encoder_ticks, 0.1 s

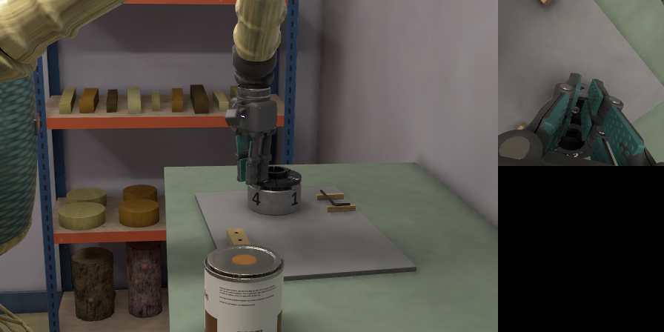R joints 123 17 52 116 111 55 54, 601 46 95, 1 0 -100, -47 88 0, 13. Torso joints 777. Base. Camera 300 -1291 517, 21 94 -29, 98 -21 2
3451,2239,2643,3368,3315,2670,2659,13,777,0,0,2048

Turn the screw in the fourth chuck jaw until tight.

3422,2264,2672,3362,3289,2710,2384,13,777,0,0,2048
